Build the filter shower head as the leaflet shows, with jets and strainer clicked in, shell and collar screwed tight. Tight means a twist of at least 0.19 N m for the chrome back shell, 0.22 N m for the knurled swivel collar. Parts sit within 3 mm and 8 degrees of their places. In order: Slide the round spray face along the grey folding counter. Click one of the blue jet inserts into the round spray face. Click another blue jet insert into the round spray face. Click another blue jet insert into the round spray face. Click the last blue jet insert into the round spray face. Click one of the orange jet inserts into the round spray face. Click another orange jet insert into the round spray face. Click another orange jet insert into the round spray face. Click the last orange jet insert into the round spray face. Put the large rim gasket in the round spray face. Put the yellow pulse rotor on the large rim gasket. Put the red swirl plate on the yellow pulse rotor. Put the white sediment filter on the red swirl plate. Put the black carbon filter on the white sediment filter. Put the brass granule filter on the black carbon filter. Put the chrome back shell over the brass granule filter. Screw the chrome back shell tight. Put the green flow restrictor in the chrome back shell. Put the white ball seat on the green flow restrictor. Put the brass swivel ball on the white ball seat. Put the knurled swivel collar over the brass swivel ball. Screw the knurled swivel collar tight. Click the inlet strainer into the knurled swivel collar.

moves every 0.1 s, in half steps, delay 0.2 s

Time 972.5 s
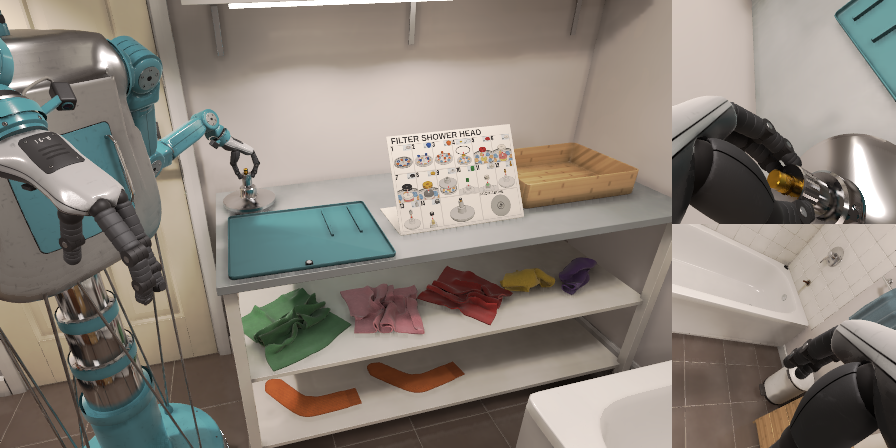C528 R439560344500600500588500452096t515488623i521606624m504606625e366558336 L417639608500600501412500453026t515473624i524433625m507432625e364597538

L500502500500552500500
L500502500500526500500
hold
hold
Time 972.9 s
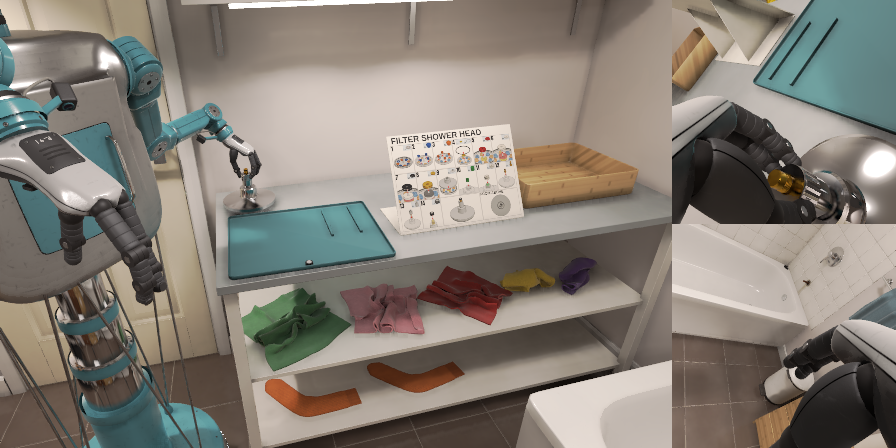C528 R439560344500600500588500452096t515488623i521606624m504606625e366558336 L417639608501600500401501515026t516473624i524433625m506432625e366588552

hold
Lt501486497i499506499m500507498
Lt500499500i500501500m500501500
Lt500501500i500499500m500499500
Lt500501500i500498500m500498500
L500504500t500501500i500498500m500498500
Lt500502500i500497500m500497500
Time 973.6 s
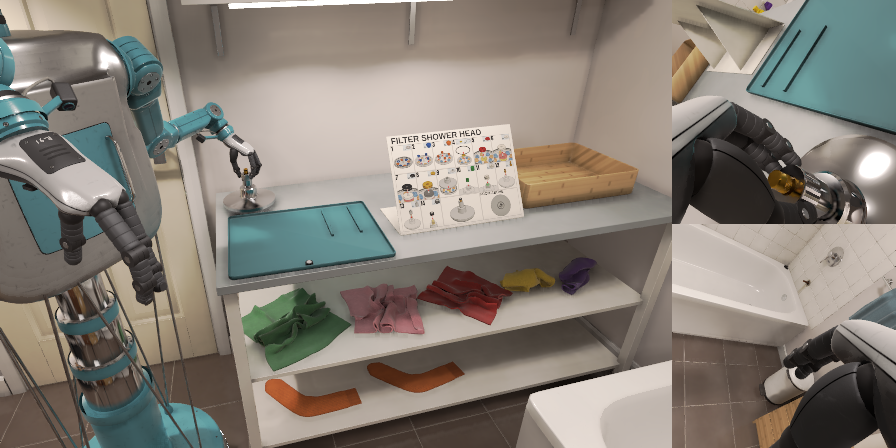C528 R439560344500600500588500452096t515488623i521606624m504606625e366558336 L417639608501600500402501522029t516476624i524431625m506431625e366588553

Lt500505500i500496500m500496500
hold
hold
Lt500501500
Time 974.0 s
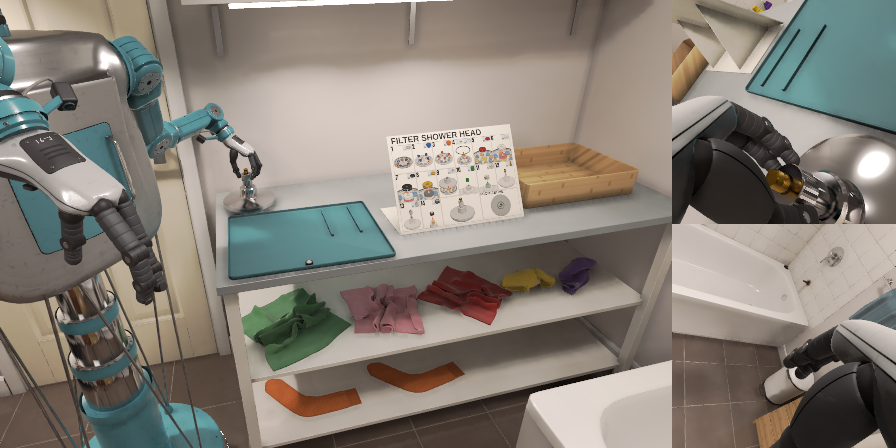C528 R439560344500600500588500452096t515488623i521606624m504606625e366558336 L417639608501600500402501522036t516479624i524427625m506427626e367588553

L500498500500476500500i499500500m501500500
L500496500500434500500
L500498496500404500500e478552418
L500498496500394500500
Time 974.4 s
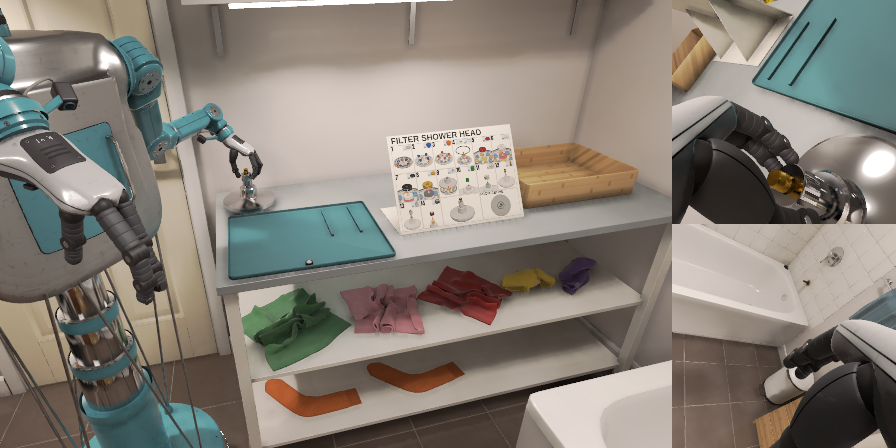C528 R439560345500600500588500452096t515488623i521606624m504606625e366558336 L417639608501600500400501509039t516481624i524426625m506426626e366589551

L502500499500392500500e518554413
L502500499500392500500
L504500498500392500500e572548426
L504500498500392500500
